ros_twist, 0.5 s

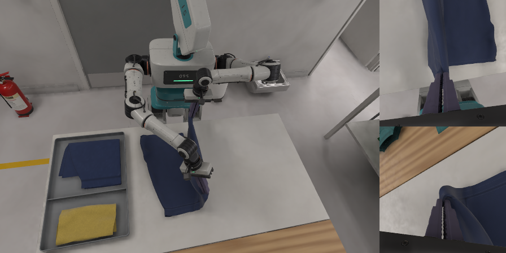R 682 50 186, 38 36 -85, -39 -78 -50, 4. L 301 33 247, 1 -9 -100, 5 -100 9, 4. Base. Camera 995 -176 1194, -54 16 -83, 13 99 11

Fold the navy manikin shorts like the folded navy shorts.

right_twist: {linear: {x: 0.006, y: -0.092, z: -0.016}, angular: {x: -0.18, y: -0.13, z: 0.31}}
right_gripper: {position: 0.001}
left_twist: {linear: {x: 0.008, y: -0.132, z: -0.026}, angular: {x: -0.04, y: -0.06, z: -0.59}}
left_gripper: {position: 0.002}
cmd_vel: {linear: {x: 0.000, y: 0.000}, angular: {z: 0.000}}
